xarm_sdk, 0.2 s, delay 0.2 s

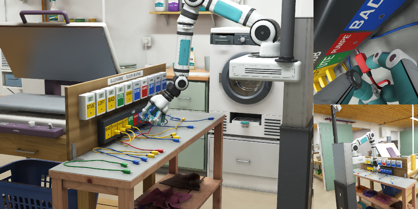R 606 79 59, 59 34 -73, -80 23 -55, 39, tips 0 28 101, 12 -2 143, 16 22 108, -16 22 108, -12 -2 143. Base. Camera -346 2206 562, 38 -91 -18, -92 -38 0
arm.set_servo_cartesian([605.8, 79.2, 59.0, -143.1, 24.1, -88.9])
arm.set_gripper_position(208)
arm.move_thumb(0.0, 28.2, 100.6)
arm.move_index(11.9, -1.8, 143.4)
arm.move_middle(15.9, 21.8, 107.9)
arm.move_ring(-16.0, 21.8, 108.5)
arm.move_little(-12.4, -1.7, 143.1)
base.move(0.0, 0.0, 0.0)

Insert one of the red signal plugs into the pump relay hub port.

arm.set_servo_cartesian([607.8, 79.3, 56.8, -141.3, 24.1, -88.2])
arm.set_gripper_position(207)
arm.move_thumb(0.0, 28.3, 100.5)
arm.move_index(-4.2, -0.2, 132.6)
arm.move_middle(16.0, 21.9, 108.1)
arm.move_ring(-15.7, 22.1, 107.7)
arm.move_little(3.7, -0.5, 132.6)
base.move(0.0, 0.2, 0.0)
